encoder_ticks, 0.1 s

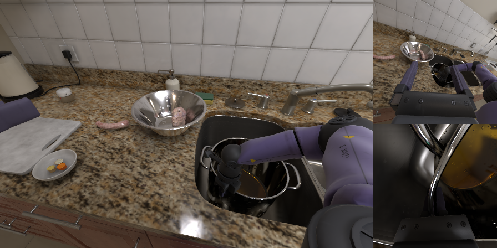R joints 78 77 -114 108 -107 54 31, 263 -303 814, -1 2 -100, 9 -100 -2, 6. L joints 62 52 -22 142 76 -50 -138, 310 27 1234, 50 -86 -7, -82 -50 26, 68. Torso joints 380. Head -34 38. Camera 111 -51 1315, 65 -44 -62, -56 -83 0
2941,2927,750,3275,836,2661,2402,6,2753,2640,1792,3668,2916,1477,478,68,380,1662,2480

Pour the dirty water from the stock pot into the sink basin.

2961,2921,782,3231,928,2673,2371,0,2751,2642,1794,3670,2917,1478,478,68,380,1662,2480
